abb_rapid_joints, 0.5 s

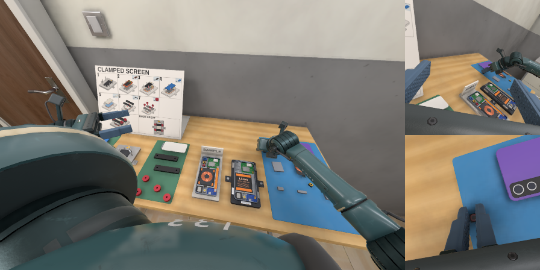R joints 57 5 -69 66 -149 62 40, 617 41 19, 55 20 -81, 34 -94 -1, 10. L joints -39 20 74 125 126 -73 132, 258 431 250, 87 -49 -7, -48 -86 17, 110. Torso joints 432. Base. Camera 98 45 513, 61 40 -68, 55 -84 0
T_ROB_R: MoveAbsJ [57.3,4.9,-68.8,66.1,-148.8,61.9,40.2], vmax, fine, tool0;
T_ROB_R: g_MoveTo 10.3;
T_ROB_L: MoveAbsJ [-39.0,20.3,73.5,124.7,126.1,-72.6,131.5], vmax, fine, tool0;
T_ROB_L: g_MoveTo 110.0;
Set_torso [432.1];
Set_base [0.0,0.0,0.0];

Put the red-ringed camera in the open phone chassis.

T_ROB_R: MoveAbsJ [57.5,7.0,-68.9,77.7,-149.9,70.1,44.9], vmax, fine, tool0;
T_ROB_R: g_MoveTo 8.0;
Set_base [0.0,-0.1,0.0];
